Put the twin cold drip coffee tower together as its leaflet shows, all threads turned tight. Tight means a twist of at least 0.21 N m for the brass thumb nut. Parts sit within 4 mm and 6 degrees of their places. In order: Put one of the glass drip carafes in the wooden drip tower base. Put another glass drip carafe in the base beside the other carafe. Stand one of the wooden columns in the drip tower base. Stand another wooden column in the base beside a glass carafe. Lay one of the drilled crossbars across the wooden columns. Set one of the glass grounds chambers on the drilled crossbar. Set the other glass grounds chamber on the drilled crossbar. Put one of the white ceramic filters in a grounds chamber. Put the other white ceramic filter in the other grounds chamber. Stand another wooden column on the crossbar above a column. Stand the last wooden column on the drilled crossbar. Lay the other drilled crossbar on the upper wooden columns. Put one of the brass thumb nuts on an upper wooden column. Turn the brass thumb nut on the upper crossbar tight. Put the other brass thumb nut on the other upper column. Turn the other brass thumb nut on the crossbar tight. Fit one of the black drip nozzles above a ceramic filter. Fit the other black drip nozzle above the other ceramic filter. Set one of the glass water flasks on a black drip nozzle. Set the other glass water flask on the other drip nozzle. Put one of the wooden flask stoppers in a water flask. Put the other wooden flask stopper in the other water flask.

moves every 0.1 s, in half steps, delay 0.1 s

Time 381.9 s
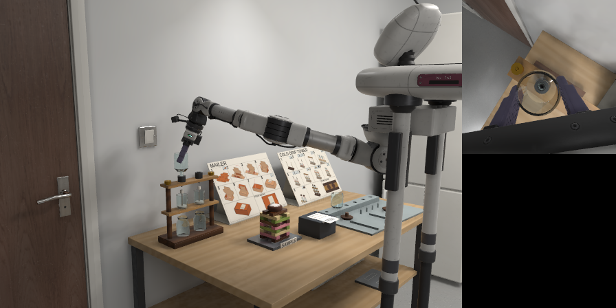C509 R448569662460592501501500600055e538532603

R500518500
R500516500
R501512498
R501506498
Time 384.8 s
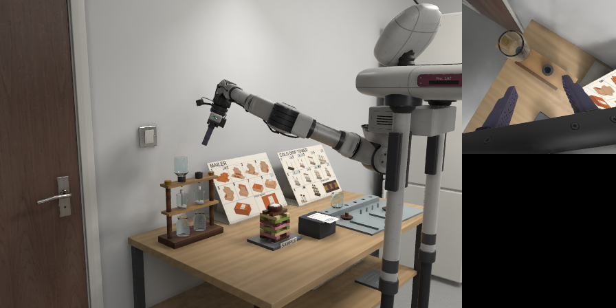C509 R476553674461592501501500600069e542521598

R605522544500500494500
R605528544
R604532542500500496500
R602536541500502496500
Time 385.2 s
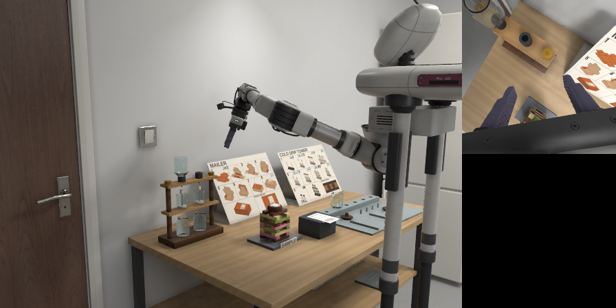C509 R497558683463593501501500600072e543520597

R599540542500502494500
R599542542500500494500
R600542540
R600542540500500496500
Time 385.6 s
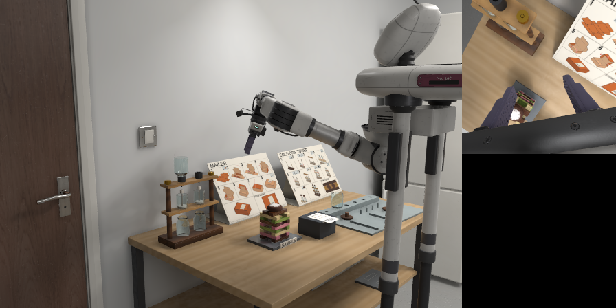C509 R518566693466594501501500600072e542520601

R598542541500500496500
R598542541500500496500
R600540540500500496500
R600536540500500496500
